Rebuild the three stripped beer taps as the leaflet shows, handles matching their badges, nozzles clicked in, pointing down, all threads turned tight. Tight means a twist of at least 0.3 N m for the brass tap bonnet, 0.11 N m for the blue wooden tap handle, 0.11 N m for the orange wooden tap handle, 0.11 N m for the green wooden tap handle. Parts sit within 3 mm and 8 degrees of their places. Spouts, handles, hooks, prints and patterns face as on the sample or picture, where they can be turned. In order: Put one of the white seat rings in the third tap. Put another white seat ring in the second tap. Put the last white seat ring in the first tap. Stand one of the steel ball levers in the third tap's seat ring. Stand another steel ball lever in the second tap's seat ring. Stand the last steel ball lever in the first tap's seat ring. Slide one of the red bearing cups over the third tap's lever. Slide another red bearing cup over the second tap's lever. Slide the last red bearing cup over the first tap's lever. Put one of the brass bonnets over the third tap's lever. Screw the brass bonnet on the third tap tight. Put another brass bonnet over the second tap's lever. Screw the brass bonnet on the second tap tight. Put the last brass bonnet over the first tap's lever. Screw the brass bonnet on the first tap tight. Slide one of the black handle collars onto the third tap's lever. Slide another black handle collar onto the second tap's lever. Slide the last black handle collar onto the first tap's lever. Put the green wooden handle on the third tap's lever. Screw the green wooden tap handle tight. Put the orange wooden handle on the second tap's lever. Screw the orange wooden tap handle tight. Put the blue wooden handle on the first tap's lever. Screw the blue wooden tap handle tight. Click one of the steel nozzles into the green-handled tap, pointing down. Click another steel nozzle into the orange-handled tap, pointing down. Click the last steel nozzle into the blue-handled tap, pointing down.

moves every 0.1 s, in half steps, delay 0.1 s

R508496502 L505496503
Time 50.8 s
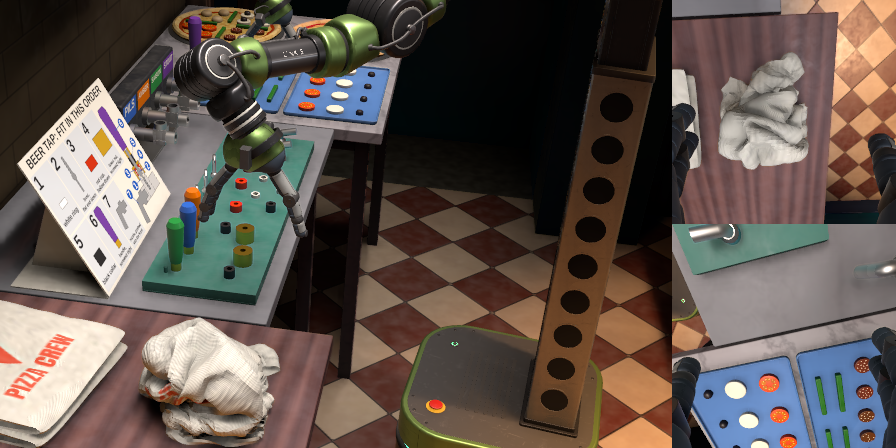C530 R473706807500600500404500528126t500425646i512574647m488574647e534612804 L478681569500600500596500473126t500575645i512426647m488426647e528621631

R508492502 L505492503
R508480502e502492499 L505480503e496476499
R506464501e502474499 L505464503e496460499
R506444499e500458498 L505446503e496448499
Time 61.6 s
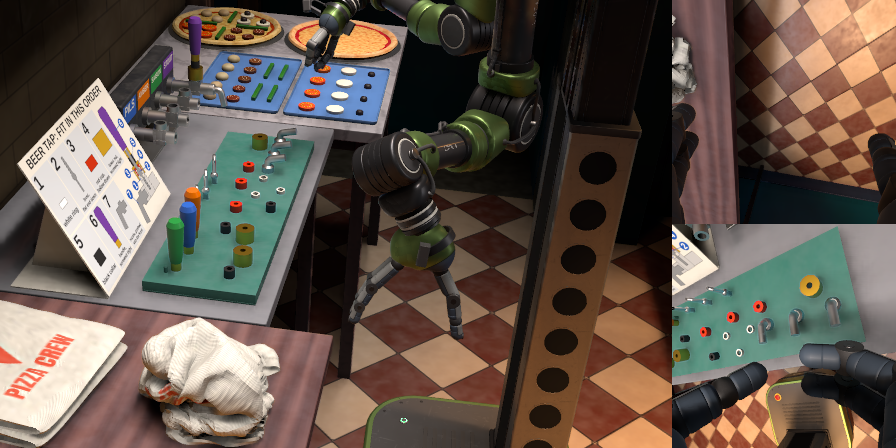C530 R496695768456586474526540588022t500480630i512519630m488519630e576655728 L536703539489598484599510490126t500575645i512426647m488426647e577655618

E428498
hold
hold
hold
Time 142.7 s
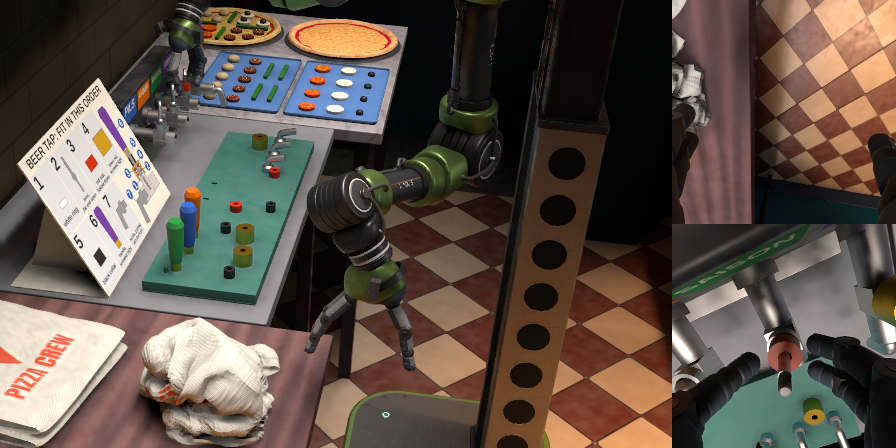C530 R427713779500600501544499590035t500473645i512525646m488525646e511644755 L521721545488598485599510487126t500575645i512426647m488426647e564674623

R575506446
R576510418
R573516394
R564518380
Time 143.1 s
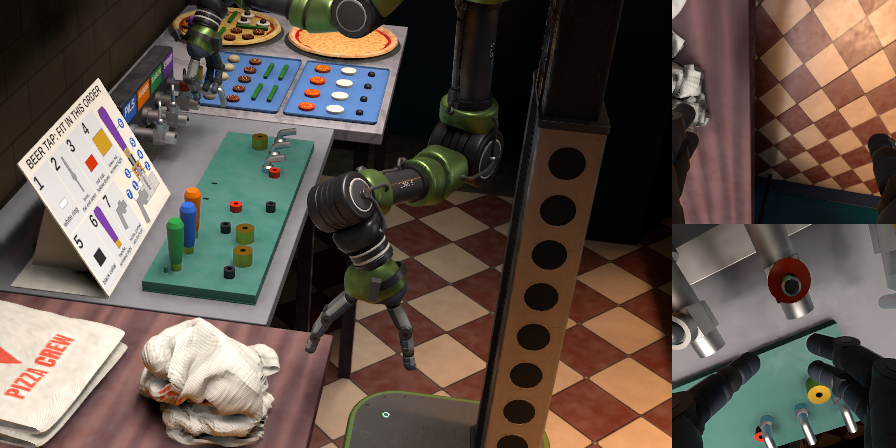C530 R440715768500600501545499590035t500473645i512526646m488525646e526659745 L521721545488598485599510487126t500575645i512426647m488426647e564674623

R556520376498502501500
R549522374
R547524373
R542524372
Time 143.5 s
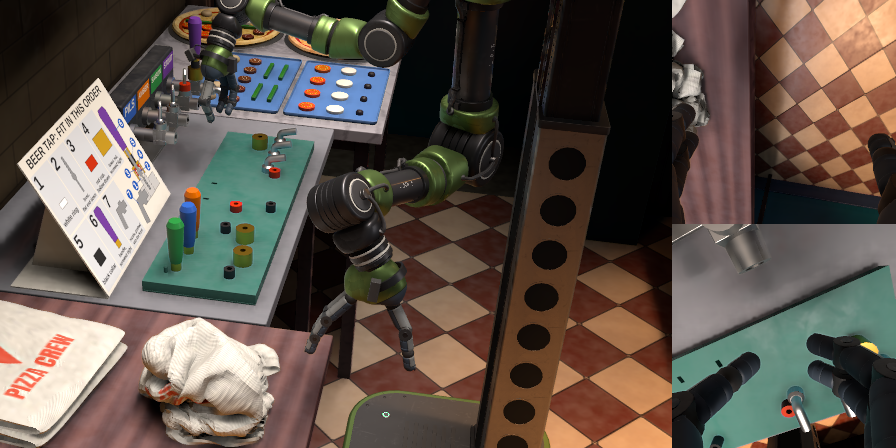C530 R449719746500600501545499589035t500473645i512526646m488525646e539667734 L521721545488598485599510487126t500575645i512426647m488426647e564674623

R541526373
R539526374498502501500
R536530372
R534530371498502501500
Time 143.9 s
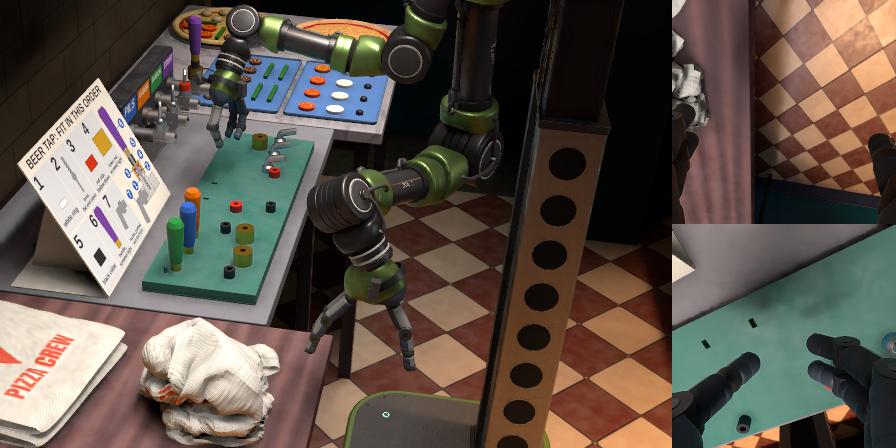C530 R455724724500600501546499589035t500473645i512525646m488525646e549671727 L521721544488598485599510487126t500575645i512426647m488426647e564674623

R530534374
R529536377498502501500
R527538388
R522538407
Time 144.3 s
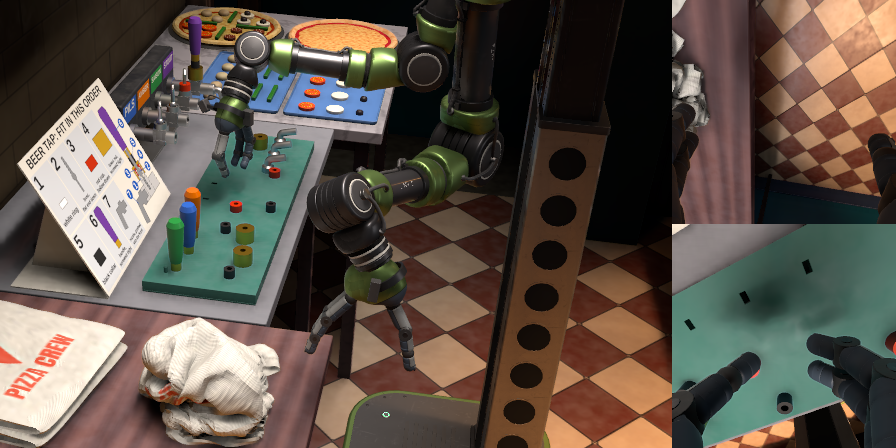C530 R460730702500600500547500588036t500473645i512525646m488525646e554672722 L521721544488598485599510487126t500575645i512426647m488426647e564674623

R517536431
R512530458
R506520479
hold
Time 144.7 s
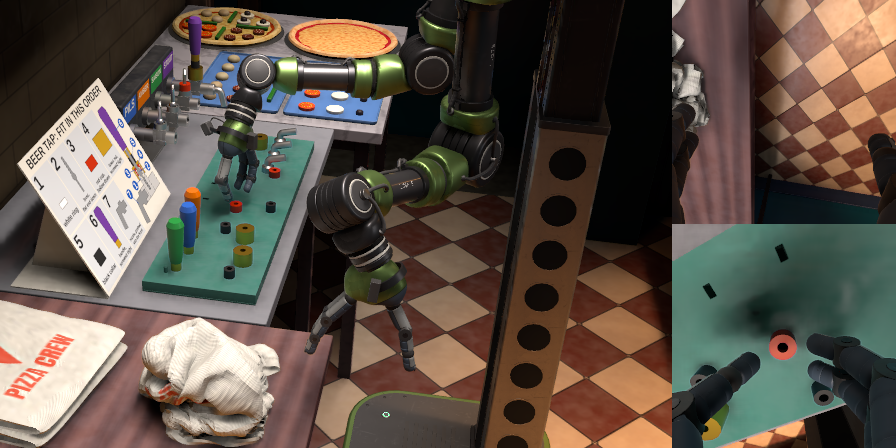C530 R462736693500600500547500588036t500473645i512526646m488525646e555673721 L521722544488598485599510487126t500575645i512426647m488426647e564674623

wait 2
R503500501
hold
R503504501
R503514501500502500500
